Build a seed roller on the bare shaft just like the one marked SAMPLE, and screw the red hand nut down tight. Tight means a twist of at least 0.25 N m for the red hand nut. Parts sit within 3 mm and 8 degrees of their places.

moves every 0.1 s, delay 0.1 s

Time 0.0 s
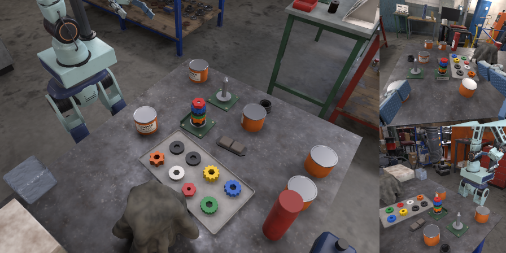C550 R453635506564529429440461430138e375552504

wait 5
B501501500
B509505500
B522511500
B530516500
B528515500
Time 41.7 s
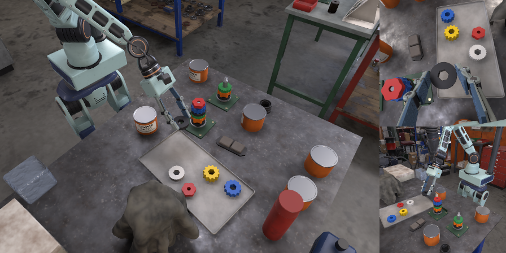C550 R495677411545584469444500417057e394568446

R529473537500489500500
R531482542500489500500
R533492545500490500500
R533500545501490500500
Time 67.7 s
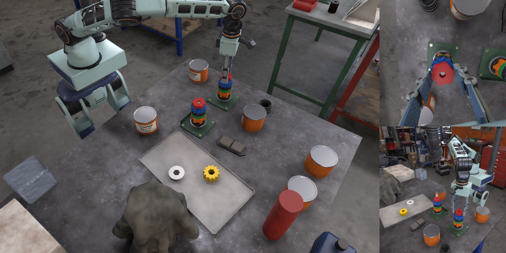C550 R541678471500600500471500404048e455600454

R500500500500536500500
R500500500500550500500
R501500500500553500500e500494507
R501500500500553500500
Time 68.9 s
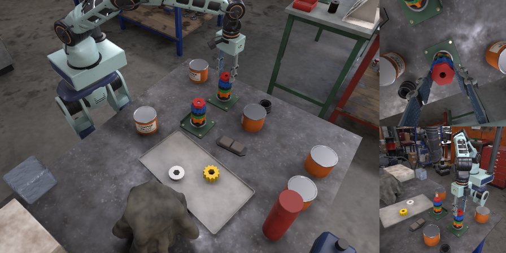C550 R540679471500600500436500577048e454592464

R501500500501554500500
R501500501501554500500
R501500501501554500500
R501500500501554500500e501498507
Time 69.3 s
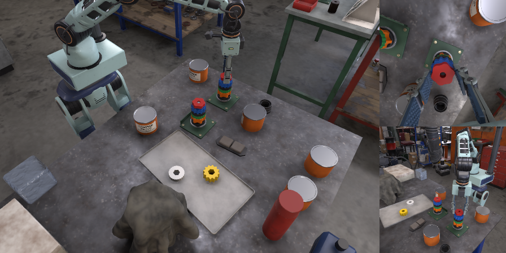C550 R540679471500600499501501600048e455589469

R501500500501553499500
R501500500501554499500
R501500501501553499500
R501500501501553499500
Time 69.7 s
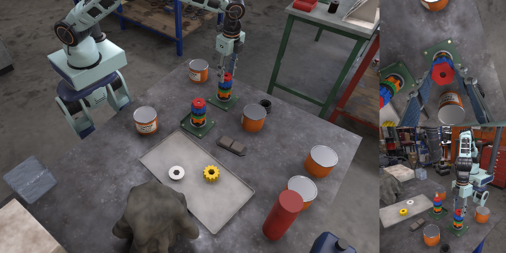C550 R540679471499600499580501561048e455588474

R501500501501554499500
R501500501500553499500
R501500501500553499500
R501500501500554499500
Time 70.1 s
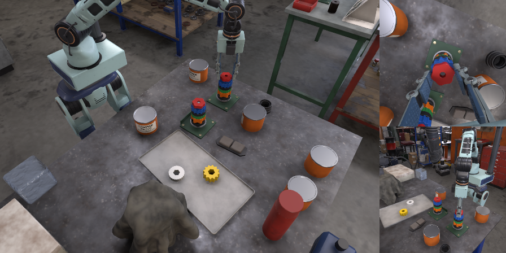C550 R540679471499600500599501485048e456587479

R501500501500553499500
R501500501500540499500
R501500501500518499500
hold
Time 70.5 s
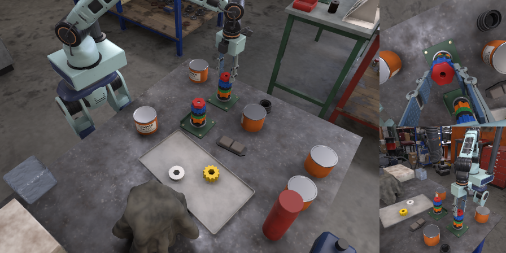C550 R540679471499600500571501430048e457586483

hold
R501500501500500499515
R501500501500500499512
hold
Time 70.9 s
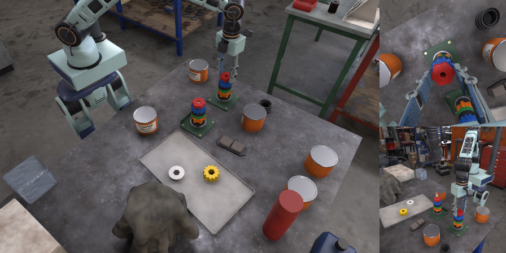C550 R541679471500600500568500427053e457586483

R500500500499499500500
R500500500499494500500
R500501500500476500500e499501491
R499501499500458500500
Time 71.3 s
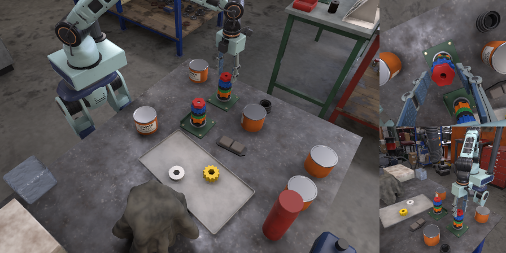C550 R541679471500600500574500433061e457586484

R499500498500449500500
R500499500499448500500
R500500500499448500500
R500500500500448500500
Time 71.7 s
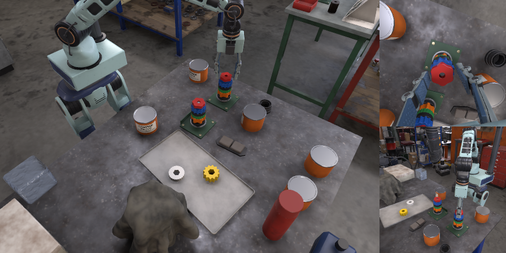C550 R541679471500600500600500492061e456586479

R500500500500447500500
R500500500500448500500
R500500500500448500500
R500500500499449500500e499505486
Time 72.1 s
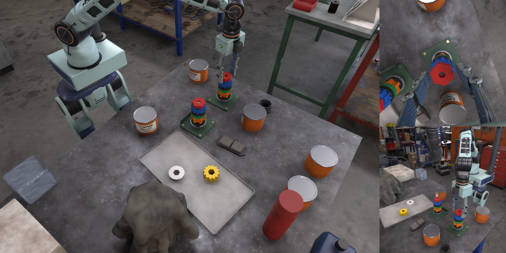C550 R541679471500600500570500572061e455587474

R500500499499448500500
R500500499500447500500
R500500500500447500500
R500501500499448500500
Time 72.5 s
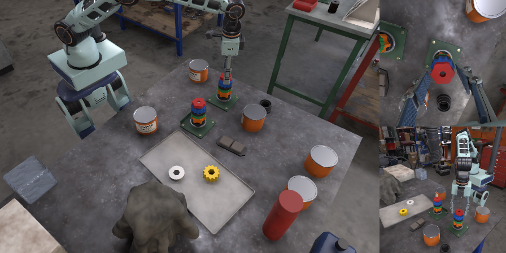C550 R541679471500600500499500600061e455589469

R500501500499448500500
R500500500500448500500
R500500500500448500500
R500500500499449500500
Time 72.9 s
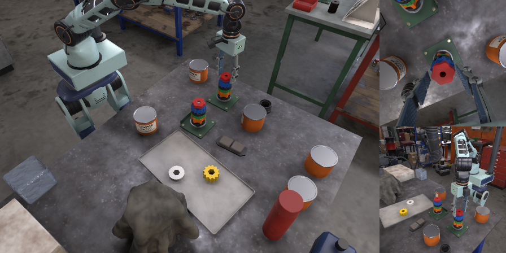C550 R541679471500600500428500570061e454591465

R500500500499448500500
R500500500500448500500e500509488
R499500499500449500500
R500500499499447500500
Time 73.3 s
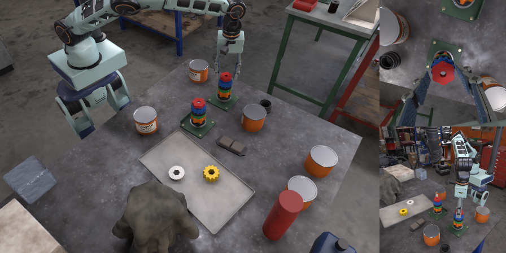C550 R541679471500600500400500499061e454594461

R500500501499448500500
R500501501500454500500
R500500500500473500500
R500500499500491500500
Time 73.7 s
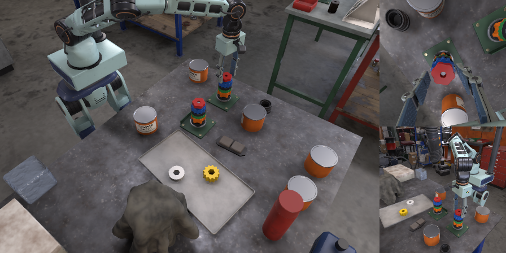C550 R541679471500600500425500434061e454597457

R500500500
R500500500500500500479
R500500500
hold
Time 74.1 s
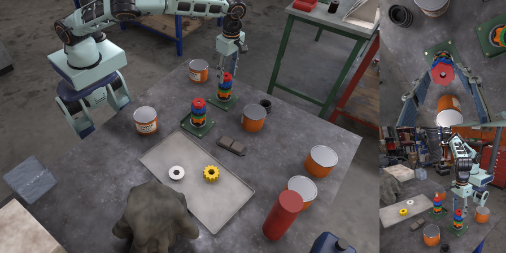C550 R541679471500600500427500431057e454597457

hold
hold
hold
R500500500500505500500
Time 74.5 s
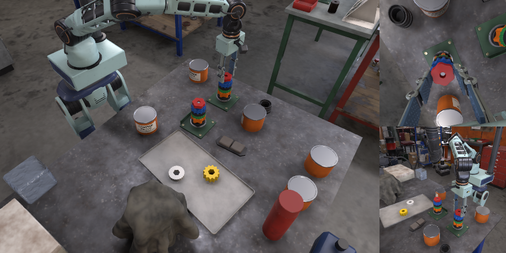C550 R541679471500600500427500431048e454597457

R500500500500525500500
R500500500500544500500e500496504
R500500501501552500500
R501500501501554500500
